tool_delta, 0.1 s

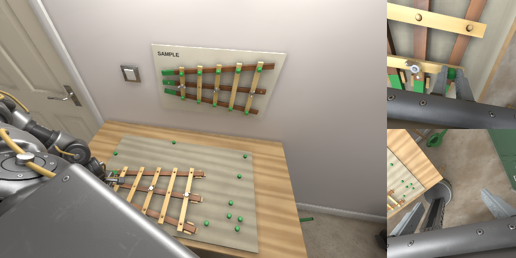R 519 242 65, 0 100 0, 84 0 -54, 110. L -354 732 301, 0 100 0, -21 0 -98, 16. Base. Head 33 47. Camera 781, 0 73 69, 100 0 0

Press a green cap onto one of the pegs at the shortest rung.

R500500501 L500500499500501500484 B500500500
